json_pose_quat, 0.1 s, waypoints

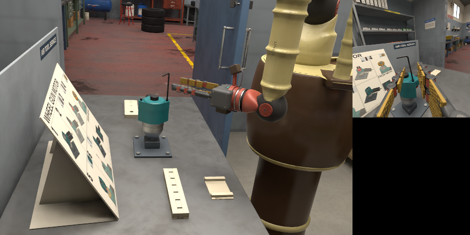R 437 241 228, 88 -47 -5, -47 -88 -5, 34. Base. Camera 365 1201 527, 8 -92 -39, -99 -12 8
{"arm": {"position": [0.437, 0.241, 0.228], "rotation": [0.150, 0.698, -0.194, 0.673], "gripper": 0.034}, "base": [0.000, 0.000, 0.000]}

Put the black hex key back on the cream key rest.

{"arm": {"position": [0.438, 0.239, 0.223], "rotation": [0.153, 0.691, -0.165, 0.687]}, "base": [0.001, 0.000, 0.000]}
